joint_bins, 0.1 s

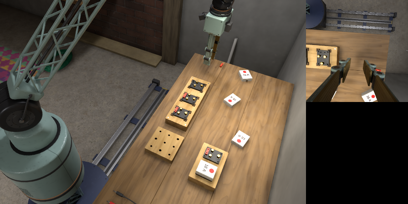R joints 33 40 85 0 56 -120, 746 -469 111, -2 1 -100, 100 -6 -2, 44. Torso joints 50. Base. Camera -238 -691 886, 58 32 -75, 48 -88 0

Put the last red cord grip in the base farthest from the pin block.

127 136 115 127 134 134 64 128 128 128 128
